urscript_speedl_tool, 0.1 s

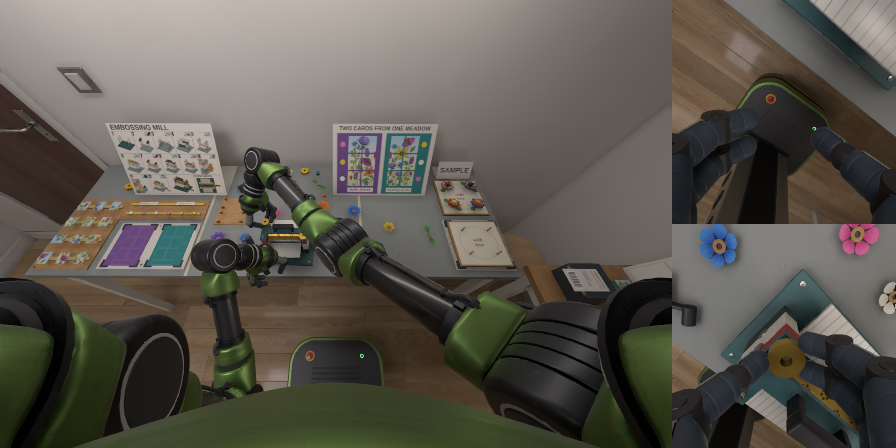R -252 662 434, 0 100 0, 64 0 76, 20, tips 0 -19 146, 12 18 147, -12 18 147. L -198 669 240, 0 100 0, 86 0 52, 38, tips 0 28 146, 12 -27 147, -12 -27 147. Base. Head 0 57. Camera 800, 0 84 54, 100 0 0

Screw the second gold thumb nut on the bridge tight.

speedl(in_tool([0.000, 0.000, 0.000, 0.00, 0.00, 0.00]), a=5) # right
rq_move(253) # right
set_thumb([0.000, 0.089, -0.056]) # right
set_index([0.000, -0.069, -0.036]) # right
set_middle([0.000, -0.075, -0.035]) # right
speedl(in_tool([0.000, 0.000, 0.000, 0.00, 0.00, 0.00]), a=5) # left
rq_move(178) # left
set_thumb([0.000, 0.000, 0.000]) # left
set_index([0.000, 0.000, 0.000]) # left
set_middle([0.000, 0.000, 0.000]) # left
set_base([0.000, 0.000, 0.00])
set_head([0.00, 0.00])
